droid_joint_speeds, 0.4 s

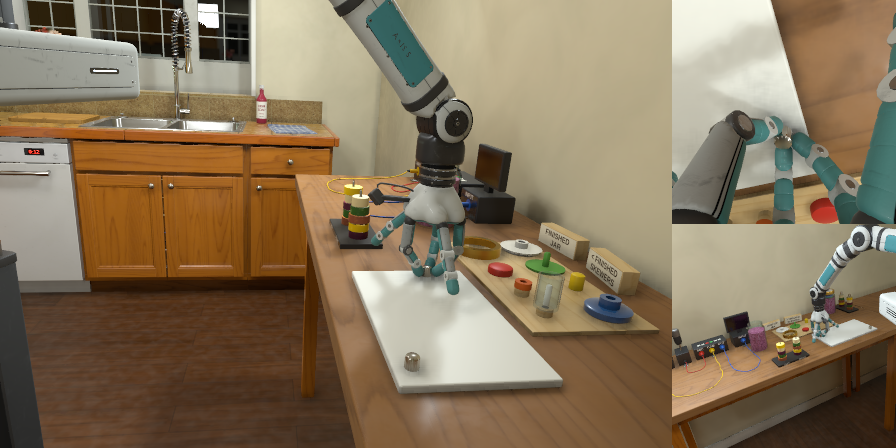R joints -32 72 65 0 43 -8, 613 350 28, 0 0 -100, 77 64 0, 15, tips 0 -15 147, 113 -36 129, 9 12 148, -10 13 147, -113 -37 129. Torso joints 888. Camera 624 -451 341, -21 93 -30, 97 23 5

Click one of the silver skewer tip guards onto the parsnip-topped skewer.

[0.00, -0.03, 0.02, 0.00, 0.01, 0.00, 1.00, 0.000, 0.031, -0.021, -0.015, 0.004, 0.012, -0.016, -0.022, -0.018, 0.016, -0.021, -0.018, 0.012, 0.004, 0.011, 0.000]
